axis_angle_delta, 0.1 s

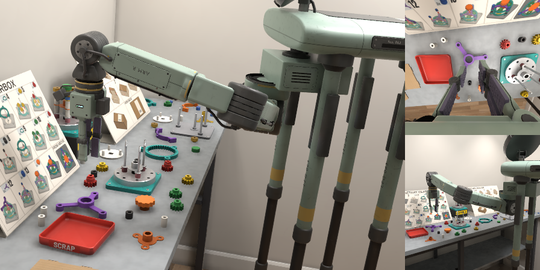R 718 221 143, 0 -1 -100, -42 -91 1, 26. Base. Camera 694 1427 600, -19 -93 -31, -98 17 10

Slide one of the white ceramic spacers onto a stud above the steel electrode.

position: 3.3 3.7 -2.4; rotation: 0.09 -0.04 0.99 5.1
